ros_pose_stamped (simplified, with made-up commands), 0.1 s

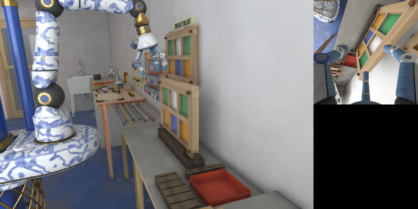R 493 1 1208, 24 0 -97, 97 0 24, 95, tips 0 -55 147, 48 28 147, -48 28 147. Base. Camera 231 -914 1263, 27 94 -22, 96 -29 -4
pose: {position: {x: 0.4932, y: 0.0013, z: 1.2078}, orientation: {x: 0.701, y: 0.703, z: 0.084, w: 0.086}}
gripper: {position: 0.0949}
thumb: {thumb_x: 0.0000, thumb_y: -0.0554, thumb_z: 0.1467}
index: {index_x: 0.0479, index_y: 0.0277, index_z: 0.1468}
middle: {middle_x: -0.0481, middle_y: 0.0278, middle_z: 0.1468}
base: {forward: 0.0000, left: 0.0000, turn_left: 0.000}

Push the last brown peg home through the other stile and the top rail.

finished: true
